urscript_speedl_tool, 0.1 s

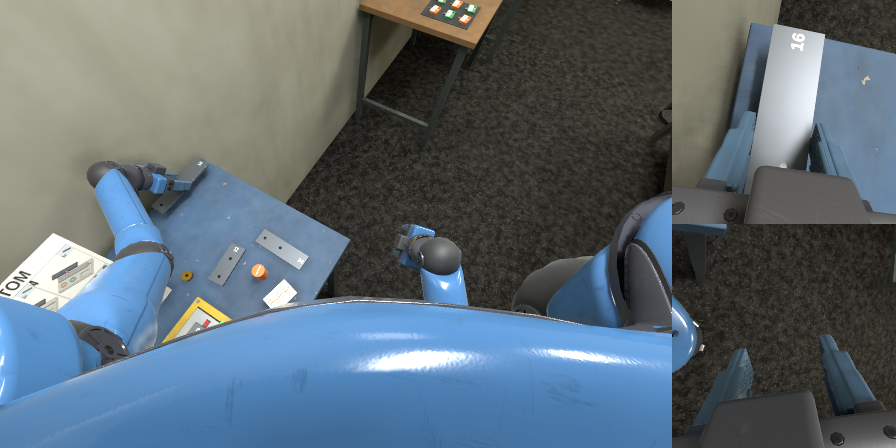R 180 698 262, -6 88 47, 31 -44 85, 61. L -503 768 492, 27 84 47, 87 0 -50, 50. Base. Head -7 66. Camera 821, 0 91 41, 100 0 0

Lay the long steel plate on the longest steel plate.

speedl(in_tool([0.000, 0.000, 0.000, 0.00, 0.00, 0.00]), a=5) # right
rq_move(90) # right
speedl(in_tool([0.008, 0.065, -0.009, -0.02, 0.06, 0.09]), a=5) # left
rq_move(147) # left
set_base([0.000, 0.000, 0.00])
set_head([0.00, 0.00])
